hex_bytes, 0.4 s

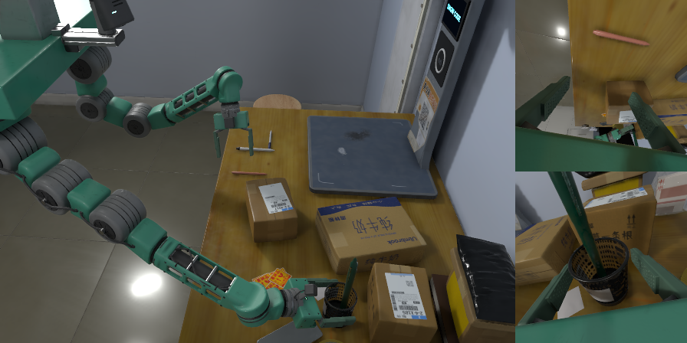R 210 901 569, 92 31 23, 24 0 -97, 99. L -79 835 1104, 9 90 -43, 99 -14 -9, 104. Base. Camera 963, 0 64 77, 100 0 0

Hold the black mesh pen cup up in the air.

800800800800800800514800800800800800800000800800800
